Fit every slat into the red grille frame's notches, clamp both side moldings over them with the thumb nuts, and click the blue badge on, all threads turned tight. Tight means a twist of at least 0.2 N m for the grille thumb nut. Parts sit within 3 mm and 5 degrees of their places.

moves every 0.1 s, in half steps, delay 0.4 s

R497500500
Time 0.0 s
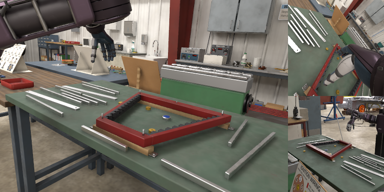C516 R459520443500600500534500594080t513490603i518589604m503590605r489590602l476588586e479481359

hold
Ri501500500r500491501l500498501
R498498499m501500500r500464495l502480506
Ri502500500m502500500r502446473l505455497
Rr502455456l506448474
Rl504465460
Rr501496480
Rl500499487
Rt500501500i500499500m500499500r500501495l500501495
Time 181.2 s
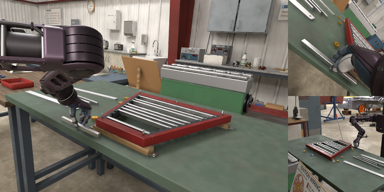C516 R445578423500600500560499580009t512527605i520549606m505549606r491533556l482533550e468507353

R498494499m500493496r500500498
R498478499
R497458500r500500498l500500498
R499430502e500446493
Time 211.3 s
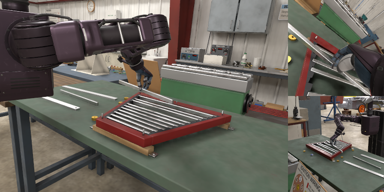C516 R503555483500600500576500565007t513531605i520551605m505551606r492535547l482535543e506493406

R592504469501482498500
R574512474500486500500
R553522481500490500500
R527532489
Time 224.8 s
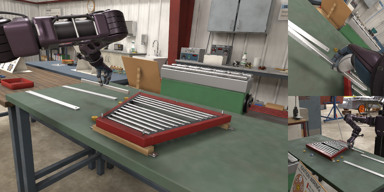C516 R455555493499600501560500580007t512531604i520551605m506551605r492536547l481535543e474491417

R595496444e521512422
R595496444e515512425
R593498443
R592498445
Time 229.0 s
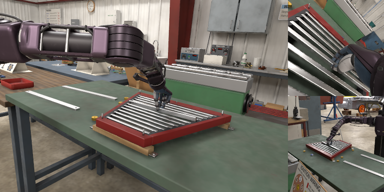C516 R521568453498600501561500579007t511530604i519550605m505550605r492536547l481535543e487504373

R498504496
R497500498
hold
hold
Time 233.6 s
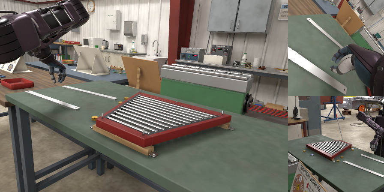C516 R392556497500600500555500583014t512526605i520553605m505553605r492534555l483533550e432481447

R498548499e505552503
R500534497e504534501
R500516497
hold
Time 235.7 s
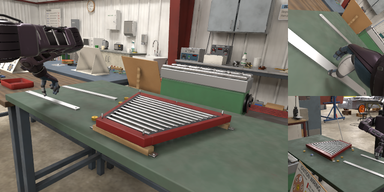C516 R382574500500600499554501584041t512513605i520567605m506566605r492534555l483533550e427504453

R497508498
R497508498
R498512499e500520500
R498520499e504528498
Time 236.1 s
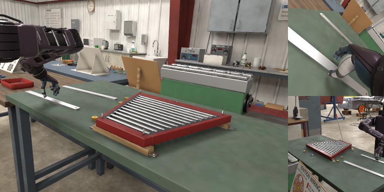C516 R382575500500600500554500584042t512512605i520567605m506566605r492534555l483533550e427506453

R500524500e501526498
R498518499e498518499
hold
hold
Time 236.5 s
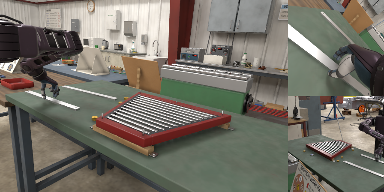C516 R382578500500600499554501584042t512512605i520567605m506566605r492534555l483533550e426508453

hold
Rt500506500i499495500m500495500
hold
Ri500495500
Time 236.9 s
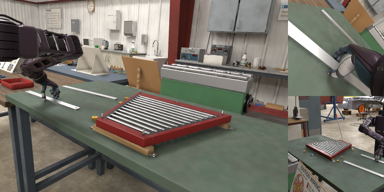C516 R382580500500600500554500584042t512512604i520567605m505567605r492534555l483533550e426512452

Rt500505500i500495500m500495500
Rt501505500i500495500m500495500
Ri500495500m500495500
Rt501505500i500495500m499500500
Rt500506500i500495500m500501500
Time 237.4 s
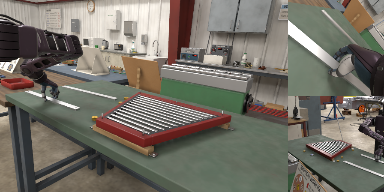C516 R382580500500600500554500584034t512516605i520562605m505562605r492534555l483533550e426512452

Rt501505499i500498499m500498499
Rt501513497i499494498m500493498r500500498l500500499
Rt502520494i499490497m500489497l500500498
Rt502522493r500500497
Ri499489497m500490497l501500498
R500500500r500500498l501500498
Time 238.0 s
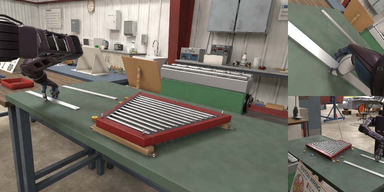C516 R382580500500600500554500584028t512518605i520558606m505559605r492534555l483533550e427512452

R500496500i498489497r500500498
R500484500r500500498l500500498
R498468499e502468501
R498442499r500500498l500500498
R497420498e501428498
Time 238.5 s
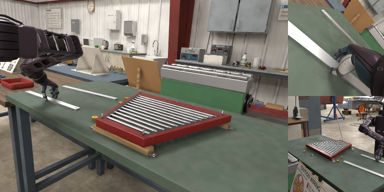C516 R382580500500600499554501584025t513520604i520557605m506557605r492534552l483533547e427512452

R498408499e498416496
R498412499m499489496r500501498l500501499e499420492
R498430499e499442492
R498452499e500462493
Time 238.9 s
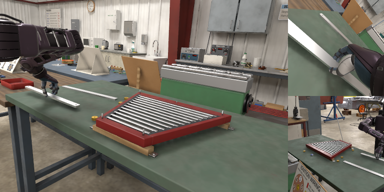C516 R382573500500600500554500584025t513520604i520558605m506558605r492534550l482533545e427507453

R498474499e498478496
Rr499501499l500501499e498492499
hold
R500498497
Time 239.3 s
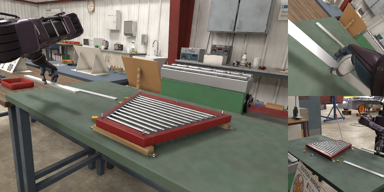C516 R382557500500600500554500584025t513520604i520558605m505557605r492534548l482534543e427492451

hold
B502497497
B507488489
B514475478
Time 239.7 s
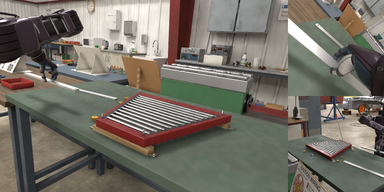C516 R382555500500600499554501584025t513520604i520558605m505557605r491535547l482535543e427489451

B520463467
B525453459
B528447454
B528446453
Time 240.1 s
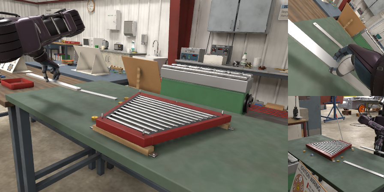C516 R387555500500600500556500583025t513520604i520558605m505557605r491535547l482535543e430489450

B527448453
B524454459
B520463467
R493496500501500498500 B514474477
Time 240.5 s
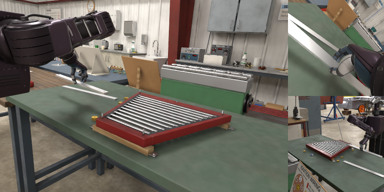C516 R426555499500600499565501576025t513520604i520558605m505557605r491535547l482535543e459489445

B507487488
hold
hold
hold
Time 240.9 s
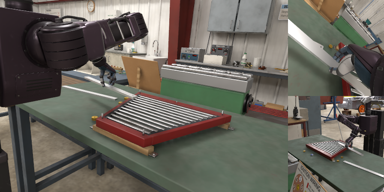C516 R460555493499600500573501568025t513520604i520558605m505557605r491535547l482535543e488489435

hold
hold
Rt501521494r500501500
hold
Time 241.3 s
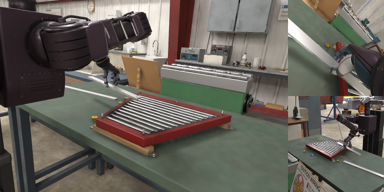C516 R462555492500600500574500567025t513520604i520558605m505557605r491535547l482535543e493489433

hold
hold
R511498488500494500500e509484491
R524498476500488500500e525474478
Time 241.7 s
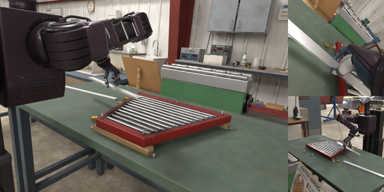C516 R463555492500600500574500567025t513520604i520558605m505557605r491536547l482535543e493489433

R544496458500478500500e560482456
R561494445500470500500e580488438
R572496435500464500500e594488417
R577496432500460500500e591488405
